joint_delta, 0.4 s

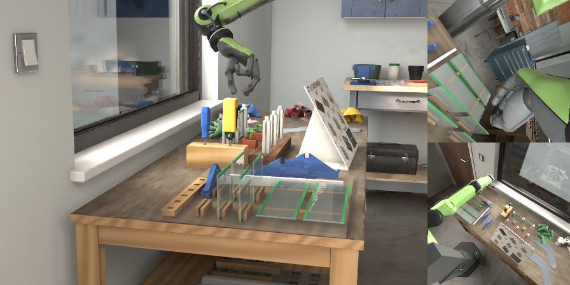R joints -60 97 38 95 0, 288 -626 292, 49 10 -87, -15 99 2, 16, tips 15 31 124, 24 62 125, 7 62 125, -10 40 66. Torso joints 845. Base. Camera 1703 -73 451, -90 -40 -19, -41 91 0

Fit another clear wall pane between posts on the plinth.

R500500500500500499t500500500i500501500r500500500 T455
